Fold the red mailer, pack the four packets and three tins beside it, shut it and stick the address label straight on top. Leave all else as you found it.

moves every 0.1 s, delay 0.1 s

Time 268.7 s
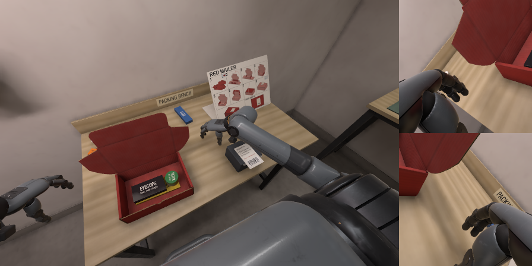C550 R515647362494600504412493547071t517504625i528591625m506591624r483591621e597603283 L389629285500600500497500400082t516502623i528405625m506404625r483404621e402599175 E476550

R492499509500482499500t500501500i500494500m500497500
R492498509500482499500t500502500i500499500m500499500
R492498509500482499500t500506500i500498500m500498500
R492498509500482499500t500514500i500494500m500496500
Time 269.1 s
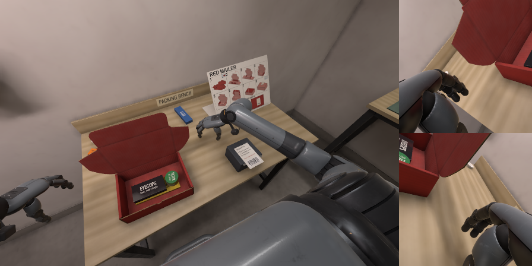C550 R511647365495600503402495521068t517503624i527587625m506589624r484590621e594599293 L389629285500600500497500400082t516502623i528405625m506404625r483404621e402599176 E476550

R492499508499482499500t500499499i500502500m500501500
R492498509499483499500t500496499
R492498509500483498500
R492498509500482498500t500497500
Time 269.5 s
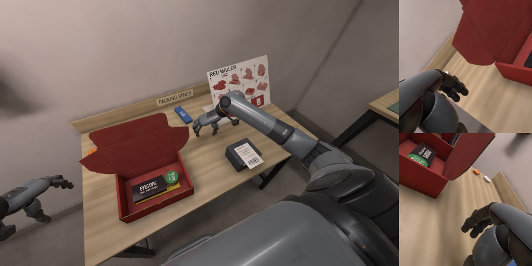C550 R508646369496600501400496497062t517509624i527586625m506588624r484590621e587597303 L389629285500600500497500400082t516502623i528405625m506404625r483404621e402599176 E476550

R492498508500482499500
R492498508500482499500
R492499509500482499500
R491499509500482499500
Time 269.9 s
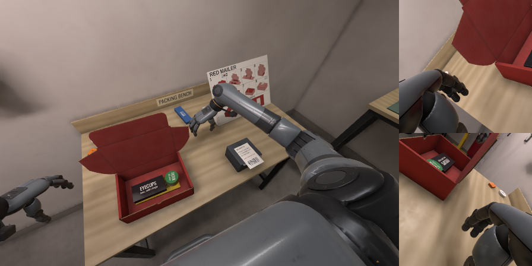C550 R505645372498600500404498471069t517504623i527589625m506590624r484590621e578594312 L389629285500600500497500400082t516502623i528405625m506404625r483404621e402599176 E476550

R492498509500482498500
R494498506500486498500
hold
R500500500500499500500
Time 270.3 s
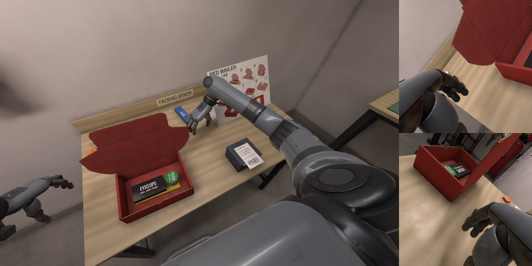C550 R502645377500600500417500445069t517504623i527589625m506590624r484590621e567591319 L389629285500600500497500400082t516502623i528405625m506404625r483404621e402599175 E476550

hold
hold
R496504508506503504500t500497500i500503500m500503500r500503500
R493508515512505508500
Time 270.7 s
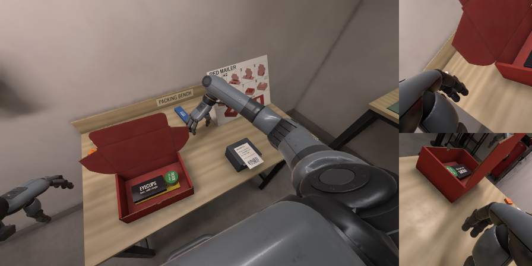C550 R501645377500600500417500444069t517504623i527589625m506590624r484590621e566591320 L389629285500600500497500400082t516502623i528405625m506404625r483404621e402599176 E476550

R493510517515506510500t500497500m500503500
R493511517516506510500i500501500
R493511517516506510500
R492511517515506510500
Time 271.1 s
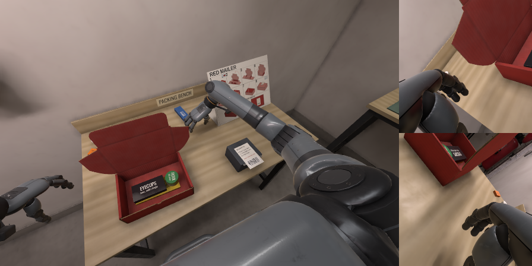C550 R498648383490598517413500450075t517501624i528592625m506593624r483593621e570595316 L389629285500600500497500400082t516502623i528405625m506404625r483404621e402599176 E476550

R492512517515507510500
R492512517516507510500
R492511516516506510500
R492511517515506510500
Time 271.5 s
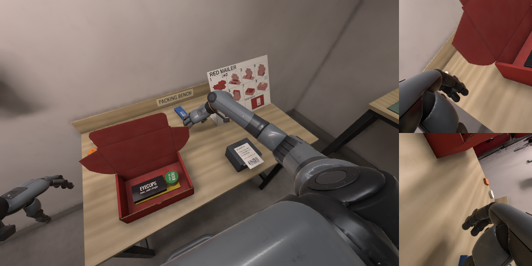C550 R494653393478588543409497459076t517500624i528593625m506593624r483593621e571601310 L389629285500600500497500400082t516502623i528405625m506404625r483404621e402599176 E476550

R491512518514506509500
R490511518512505508500
R489510518508503505500
R487508519
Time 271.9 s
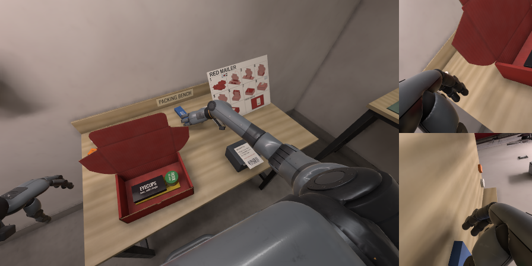C550 R490658401471574561407492465076t517500624i528593625m506593624r483593621e567606307 L389629285500600500497500400082t516502623i528405625m506404625r483404621e402599176 E476550

R486507519
R487507518
R492504511
hold
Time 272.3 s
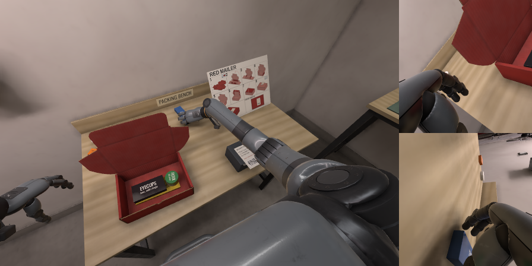C550 R484661409470572563406491466076t517500624i528593625m506593624r483593621e556604312 L389629285500600500497500400082t516502623i528405625m506404625r483404621e402599175 E476550

hold
hold
hold
hold
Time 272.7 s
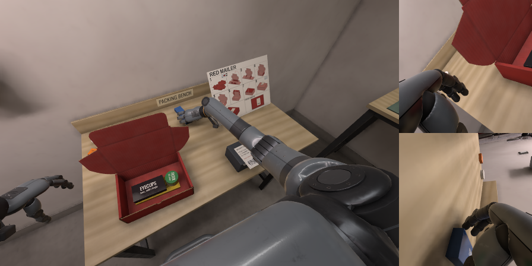C550 R483661410470572563406491466076t517500624i528593625m506593624r483593621e555603313 L389629285500600500497500400082t516502623i528405625m506404625r483404621e402599176 E476550

Rt500505500i500495500m500495500r500495500
hold
Rt500505500i500495500m500495500r500495500
Rt500505500i500495500m500495500r500495500
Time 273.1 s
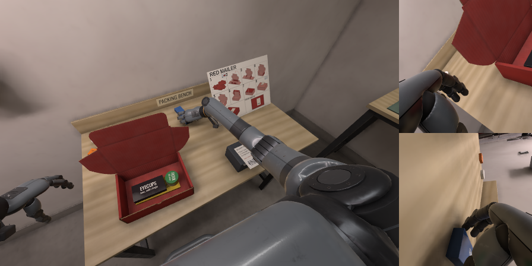C550 R484661410471572563406491466069t517504624i527589625m506589624r484589621e555603313 L389629285500600500497500400082t516502623i528405625m506404625r483404621e402599176 E476550

Rt500505500i500495500m500495500r500495500
Rt500505500i500495500m500495500r500495500
Rt500505500i500495500m500495500r500495500
Rt500504500i500495500m500495500r500495500
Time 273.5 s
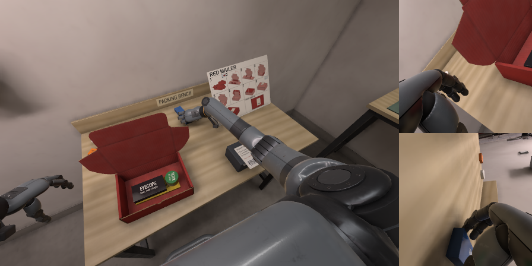C550 R484661410471572563406491466057t517509624i527583625m506584624r484583621e555603313 L389629285500600500497500400082t516502623i528405625m506404625r483404621e402599176 E476550

Rt500504500i500495500m500495500r500495500
Rt500504500i500495500m500495500r500495500
Rt500504500i500495500m500501500r500495500
Rt500504500i500495500m500502500r500495500
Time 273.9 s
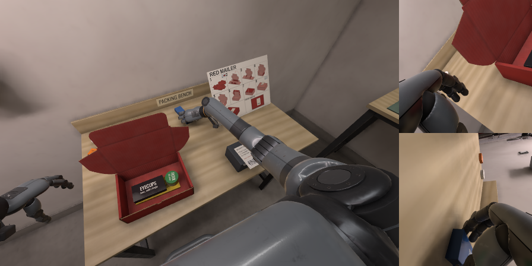C550 R484661410470572563406491466047t517514624i526577625m506578624r485577621e555603313 L389629285500600500497500400082t516502623i528405625m506404625r483404621e402599176 E476550

Rt500499500i500499500r500495500
Rt500505500i500497500m500497500
Rt501511499i500494499m500495500
Rt501516497i499491498m500494499
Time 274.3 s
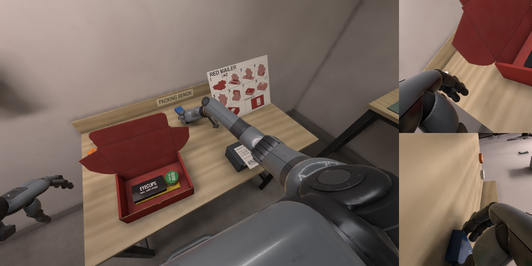C550 R484661410470572563406491466045t517515624i526575625m506579624r485571621e555603313 L389629285500600500497500400082t516502623i528405625m506404625r483404621e402599176 E476550

hold
Rt502516497i499489498m500494499r500498500
Rm500493499
Rt502515498
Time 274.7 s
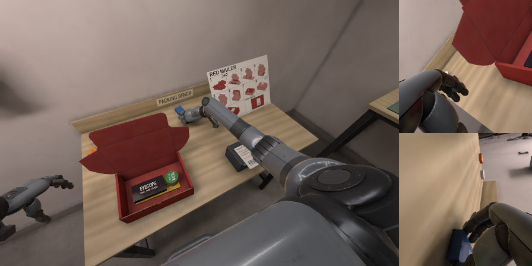C550 R484661410470572563406491466041t516519623i526574625m506577625r485570621e555603313 L389629285500600500497500400082t516502623i528405625m506404625r483404621e402599176 E476550

hold
hold
hold
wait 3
R504501494500502500500
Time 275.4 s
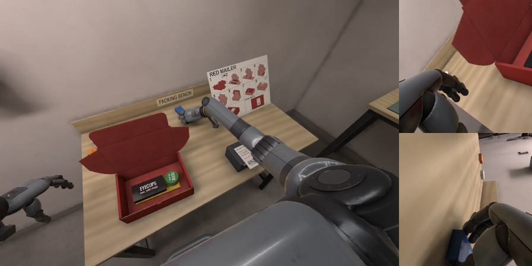C550 R484661410470572563406491466041t516518623i526574625m506576625r485569621e555603313 L389629285500600500497500400082t516502623i528405625m506404625r483404621e402599176 E476550

R509501482500506499500
R513501472500509499500
R513501468500510500500
R513501468500510500500
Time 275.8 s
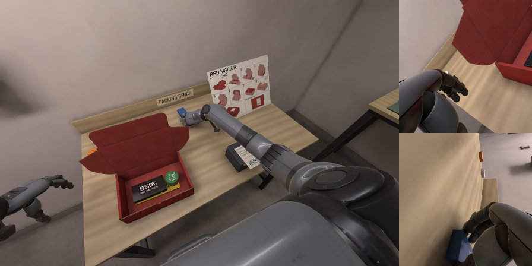C550 R487661404476572565404492474040t516518623i526574625m506576625r485569621e564608306 L389629285500600500497500400082t516502623i528405625m506404625r483404621e402599176 E476550

R512501469500509500500
R512501469500509500500
R512501469500510500500
R513501469500510500500
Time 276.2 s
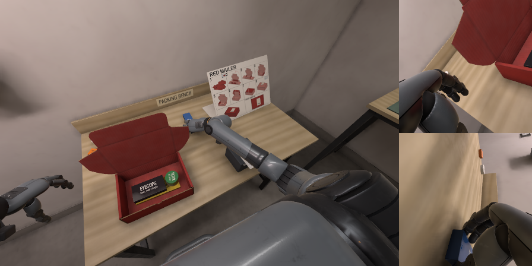C550 R493661390485572568401491487040t517518624i526574625m506576625r485569621e574615291 L389629285500600500497500400082t516502623i528405625m506404625r483404621e402599176 E476550

R513501470500510500500
R513501470500510499500
R513501469500510499500
R510501476500508499500
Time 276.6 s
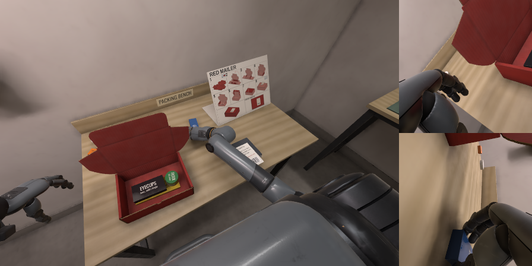C550 R498661377495571570400491502040t517518624i526574625m506576625r485569621e574622273 L389629285500600500497500400082t516502623i528405625m506404625r483404621e402599176 E476550

R506501489
R502501498
R500501501499501500500
hold
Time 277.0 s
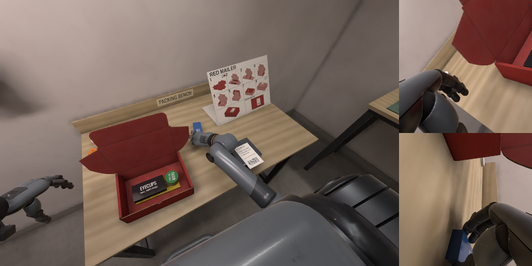C550 R501661371500571570401491509040t517518624i526574625m506576625r485569621e573624264 L389629285500600500497500400082t516502623i528405625m506404625r483404621e402599176 E476550

hold
Rt501508499i500495499m500497499
Rt500501500i500501500m500499500
Rt500499500m500501500r500501500
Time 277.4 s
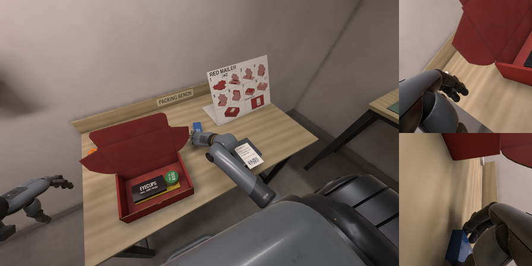C550 R501661371500572570401491509041t516518624i526574625m506576625r485569621e572624263 L389629285500600500497500400082t516502623i528405625m506404625r483404621e402599176 E476550

Rt500499500i500501500m500502500r500502500
Rt500498500i500502500m500503500r500503500
Rt500497500i500503500m500504500r500504500
Rt500492500i501509500m500509500r499513500
Rt501489500i501512500m500513500r499515501
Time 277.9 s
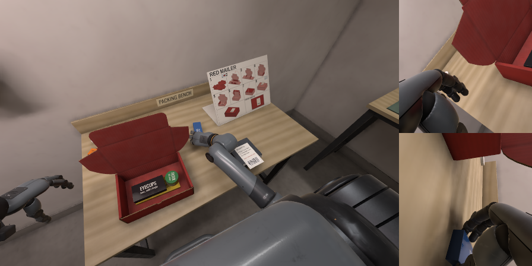C550 R501661371500572569401491510047t516515624i526577625m506579625r485572621e572624263 L389629285500600500497500400082t516502623i528405625m506404625r483404621e402599176 E476550

Rm500508500r499514500
hold
hold
hold
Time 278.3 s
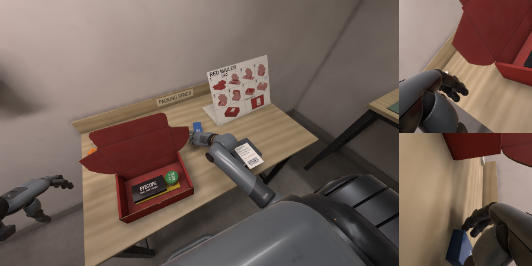C550 R501661371500572569401491510068t517504624i527589625m506590625r484588621e572624263 L389629285500600500497500400082t516502623i528405625m506404625r483404621e402599176 E476550

hold
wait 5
R500498502497498499500
R500493507490496499500e507495525
R499490511485495498500
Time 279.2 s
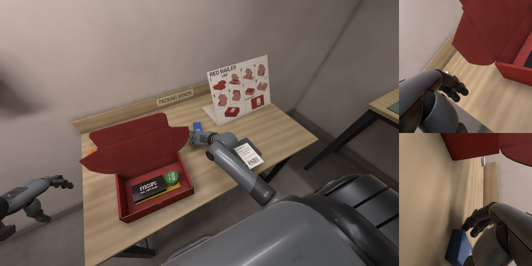C550 R501661371500573568401492509069t517504624i527589625m506590625r484589621e573623265 L389629285500600500497500400082t516502623i528405625m506404625r483404621e402599176 E476550

R499489511483494498500
R499489511482494498500
R499489511482494498500
R498488511482494498500
